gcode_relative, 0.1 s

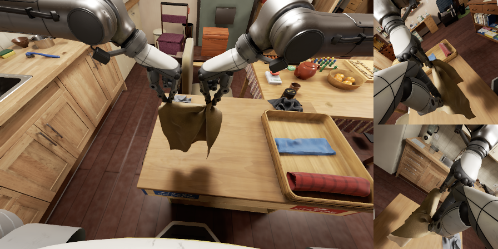R 469 -43 339, 0 0 -100, 9 100 0, 0, tips 17 42 135, 18 56 136, 7 48 68, -11 47 60. L 472 85 339, 0 1 -100, -5 100 1, 0, tips 17 -41 134, 18 -56 136, 7 -48 68, -11 -47 60. Base. Camera 131 5 638, 63 4 -77, 7 -100 0

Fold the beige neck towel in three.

T1 G91 G1 X-0.1 Y-0.5 Z-0.1
T1 M100 (thumb) 0.0 0.0 1.0
T2 G91 G1 X0.0 Y0.0 Z0.0 A0.0 B0.0 C0.0 S0.2
